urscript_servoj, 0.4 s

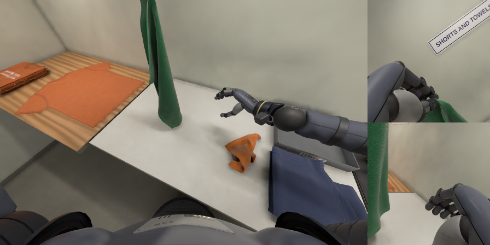R joints 83 77 -97 132 17 -20 91, 494 -153 213, 33 56 -76, 82 24 53, 60, tips 15 9 124, 21 84 125, 4 84 125, -12 85 122, -27 87 109. L joints 120 48 -79 100 87 -50 32, 570 93 536, 45 -38 -81, -68 45 -59, 0, tips 15 -47 123, 22 -57 127, 5 -47 122, -12 -47 121, -28 -49 109. Torso joints 663. Base. Head 0 52. Camera 126 0 568, 62 0 -78, 0 -100 0
servoj([1.4571, 1.3383, -1.6856, 2.3049, 0.2924, -0.3458, 1.5806]) # right
rq_move(96) # right
set_thumb([0.015, 0.009, 0.124]) # right
set_index([0.021, 0.084, 0.125]) # right
set_middle([0.004, 0.084, 0.125]) # right
set_ring([-0.012, 0.085, 0.122]) # right
set_little([-0.027, 0.087, 0.109]) # right
servoj([2.0882, 0.8329, -1.3856, 1.7499, 1.5154, -0.8717, 0.5628]) # left
rq_move(255) # left
set_thumb([0.015, -0.047, 0.123]) # left
set_index([0.022, -0.057, 0.127]) # left
set_middle([0.005, -0.047, 0.122]) # left
set_ring([-0.012, -0.047, 0.121]) # left
set_little([-0.028, -0.049, 0.109]) # left
set_torso([0.663])
set_base([0.000, 0.000, 0.0000])
set_head([0.0000, 0.9007])

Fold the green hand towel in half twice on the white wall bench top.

servoj([1.4108, 1.2673, -1.6156, 2.2885, 0.1872, -0.4209, 1.8707]) # right
rq_move(95) # right
set_thumb([0.015, 0.010, 0.124]) # right
set_index([0.021, 0.083, 0.125]) # right
servoj([2.1067, 0.7955, -1.4205, 1.7264, 1.3886, -0.8989, 0.7175]) # left
set_thumb([0.020, -0.078, 0.105]) # left
set_index([0.019, -0.031, 0.116]) # left
set_middle([0.005, -0.045, 0.121]) # left
set_ring([-0.012, -0.048, 0.122]) # left
set_torso([0.662])
set_base([0.000, 0.000, -0.0004])
